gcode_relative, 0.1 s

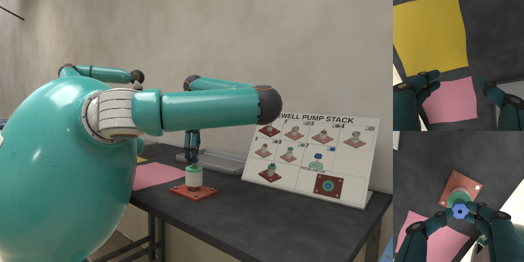R 346 -74 128, 1 1 -100, -71 -71 -1, 19, tips 0 -17 144, 12 21 146, -12 17 146. L 324 420 168, 0 0 -100, 100 0 0, 68, tips 0 43 145, 12 -42 146, -12 -42 146. Base. Camera -121 -859 356, 51 84 -15, 86 -52 1

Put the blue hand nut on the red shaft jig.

T1 G91 G1 X0.0 Y0.0 Z0.0 A0.0 B0.0 C0.0 S4.4
T2 G91 G1 X0.0 Y0.0 Z0.0 A0.0 B0.0 C0.0 S69.1
